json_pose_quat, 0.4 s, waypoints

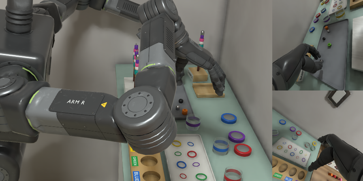R 471 -98 1054, 0 0 -100, 100 0 0, 96, tips 15 -12 123, 21 106 124, 4 106 125, -13 107 122, -28 104 102. L 508 440 801, 0 0 -100, -65 76 0, 21, tips 15 -29 124, 23 -65 125, 7 -65 125, -10 -40 66, -21 -39 60. Base. Camera 235 -1071 1584, 8 87 -48, 100 -7 4
{"right": {"position": [0.471, -0.098, 1.054], "rotation": [0.000, -0.707, -0.707, 0.001], "gripper": 0.096, "thumb": [0.015, -0.012, 0.123], "index": [0.021, 0.106, 0.124], "middle": [0.004, 0.106, 0.125], "ring": [-0.013, 0.107, 0.122], "little": [-0.028, 0.104, 0.102]}, "left": {"position": [0.508, 0.440, 0.801], "rotation": [0.000, 0.344, -0.939, 0.001], "gripper": 0.021, "thumb": [0.015, -0.029, 0.124], "index": [0.023, -0.065, 0.125], "middle": [0.007, -0.065, 0.125], "ring": [-0.010, -0.040, 0.066], "little": [-0.021, -0.039, 0.060]}, "base": [0.000, 0.000, 0.000]}

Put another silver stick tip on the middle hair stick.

{"right": {"position": [0.471, -0.098, 1.055]}, "left": {"position": [0.509, 0.437, 0.781], "rotation": [0.002, 0.344, -0.939, 0.003], "gripper": 0.012, "thumb": [0.015, -0.034, 0.124], "index": [0.023, -0.061, 0.125], "middle": [0.007, -0.059, 0.125]}}
